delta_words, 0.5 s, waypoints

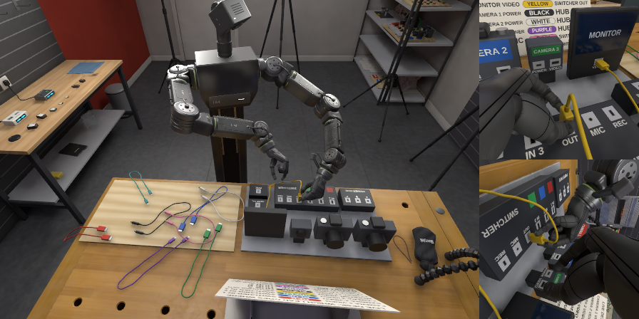R 130 770 723, -10 72 -69, 99 5 -10, 9, tips 13 24 104, 13 54 105, 5 37 63, -9 33 55, -18 32 50. L 221 847 688, -66 75 5, 9 1 100, 6, tips 15 -26 104, 13 -53 105, 5 -37 53, -9 -36 47, -18 -35 43. Base. Camera 925, -2 68 74, 100 4 0

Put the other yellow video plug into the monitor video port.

R right 1 near 1 open 1t500500500i500500500m500500500r500501500l501500500 L left 1 down 8 tipaway 0 close 6t500481493i503517494m500500501r500500500l501501501 B500500500
